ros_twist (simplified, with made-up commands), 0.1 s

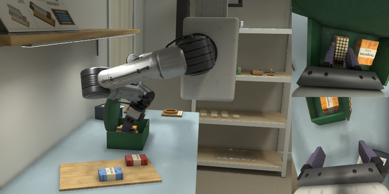R 404 -427 174, -3 49 -87, 100 6 0, 94. L 347 -138 73, 43 3 -90, 7 -100 0, 33. Base. Camera -11 1271 524, 19 -96 -21, -98 -19 2

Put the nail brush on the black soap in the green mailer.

right_twist: {linear: {x: 0.000, y: 0.000, z: 0.000}, angular: {x: 0.00, y: 0.00, z: 0.00}}
right_gripper: {position: 0.094}
left_twist: {linear: {x: 0.004, y: 0.000, z: -0.055}, angular: {x: 0.01, y: 0.03, z: 0.01}}
left_gripper: {position: 0.048}
cmd_vel: {linear: {x: 0.000, y: 0.000}, angular: {z: 0.00}}
